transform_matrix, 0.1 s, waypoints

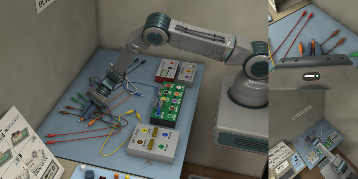R 719 95 18, 44 64 -64, 82 -57 0, 11. Base. Camera 215 1172 1008, 21 -78 -58, -96 -26 1
matrix: 0.361 0.824 0.436 0.719 0.524 -0.566 0.637 0.095 0.771 -0.002 -0.636 0.018; gripper: 0.011
base: 0.000 0.000 0.000

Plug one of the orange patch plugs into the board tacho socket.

matrix: 0.361 0.825 0.435 0.719 0.525 -0.565 0.636 0.095 0.771 -0.001 -0.637 0.048; gripper: 0.000
base: 0.000 0.000 0.001
